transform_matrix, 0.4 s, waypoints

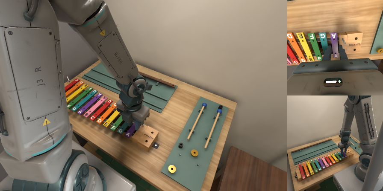R 346 4 887, -1 0 -100, 0 -100 0, 24. Camera 67 -213 1436, 58 36 -73, 53 -85 1
matrix: 1.000 -0.004 -0.008 0.346 -0.004 -1.000 -0.003 0.004 -0.008 0.003 -1.000 0.887; gripper: 0.024

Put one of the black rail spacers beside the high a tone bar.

matrix: 1.000 -0.003 -0.014 0.359 -0.003 -1.000 0.001 -0.049 -0.014 -0.001 -1.000 0.926; gripper: 0.027
